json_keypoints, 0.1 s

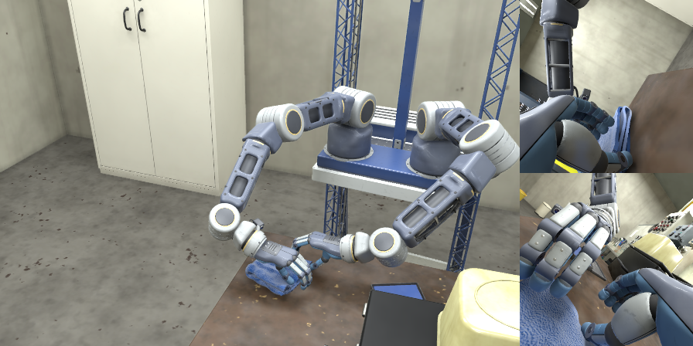R 826 -55 852, -6 47 -88, 9 88 47, 35, tips 13 16 105, 17 63 105, 4 64 105, -11 64 102. L 746 -74 849, 13 -57 -81, 7 82 -57, 36, tips 12 -15 105, 18 -63 105, 3 -64 105, -11 -64 102. Camera 1666 267 1618, -79 -39 -48, -44 90 -1
{"right": {"points": [832.7, -112.3, 957.1, 823.3, -79.5, 838.8, 828.5, -31.3, 864.6], "thumb": [13.4, 16.1, 104.8], "index": [17.3, 63.3, 105.2], "middle": [3.6, 63.9, 105.1], "ring": [-10.6, 63.5, 102.5]}, "left": {"points": [730.7, -4.8, 946.5, 747.9, -50.8, 833.4, 744.2, -96.7, 865.4], "thumb": [12.4, -14.8, 104.5], "index": [17.9, -63.2, 104.9], "middle": [3.3, -63.7, 105.3], "ring": [-10.8, -64.0, 102.4]}}

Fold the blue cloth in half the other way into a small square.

{"right": {"points": [832.7, -112.5, 956.3, 823.3, -80.6, 837.5, 828.7, -30.2, 864.4], "thumb": [11.4, 13.1, 104.8], "index": [17.3, 63.1, 105.2], "middle": [3.9, 64.5, 104.6], "ring": [-11.2, 63.8, 101.9]}, "left": {"points": [730.8, -4.6, 946.5, 748.0, -50.6, 833.5, 744.3, -96.6, 865.5], "thumb": [12.4, -14.2, 104.5]}}
